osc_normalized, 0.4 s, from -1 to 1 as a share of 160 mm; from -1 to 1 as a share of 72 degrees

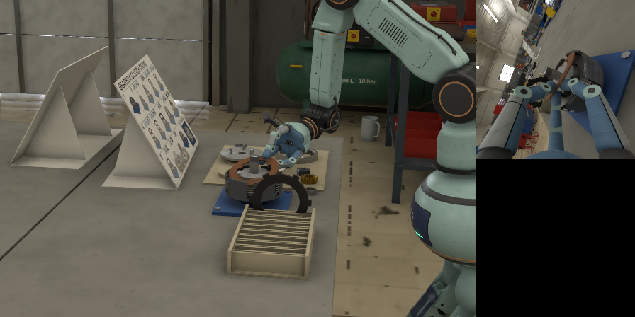R 415 -53 98, 61 76 -21, -13 -16 -98, 8, tips 0 -8 146, 12 8 147, -12 8 147. Base. Camera 548 1740 644, -3 -96 -29, -100 3 1

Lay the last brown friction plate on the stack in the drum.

[-0.055, -0.066, 0.024, -0.006, 0.004, 0.000, 0.80, 0.000, -0.030, 0.010, 0.020, 0.016, 0.002, -0.020, 0.016, 0.002, 0.000, 0.000, 0.000]
